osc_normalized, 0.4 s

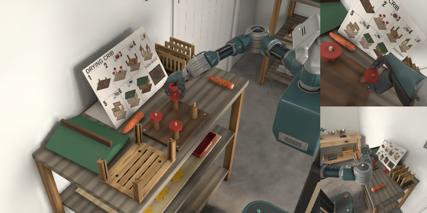R 585 7 922, 0 0 -100, 100 1 0, 45, tips 15 16 124, 24 76 125, 6 77 125, -10 43 56, -22 41 51. Base. Camera -125 1113 2063, 43 -60 -68, -82 -57 -2

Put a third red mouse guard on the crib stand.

[0.002, -0.001, -0.037, 0.000, 0.000, 0.000, 0.37, 0.000, 0.000, 0.000, 0.000, 0.000, 0.000, 0.000, 0.000, 0.000, 0.000, 0.000, 0.000, 0.000, 0.000, 0.000, 0.000, 0.000, 0.000]
